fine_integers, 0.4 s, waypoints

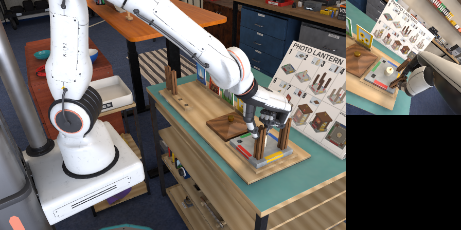R 533 -232 143, 2 0 -100, 99 -14 2, 4, tips 21 49 176, 23 85 178, 10 64 90, -14 61 79, -31 59 72. Base. Camera -48 -730 688, 41 74 -54, 85 -53 -7
53262,-23206,14335,23622,20517,289,412,2075,4938,17569,2315,8538,17763,965,6421,8952,-1440,6096,7939,-3115,5935,7236,0,0,0

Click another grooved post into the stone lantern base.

53344,-23242,14559,23607,20494,287,670,2046,4716,17612,2313,8653,17772,961,6429,8952,-1495,6078,7925,-3051,5929,7249,-26,3,0
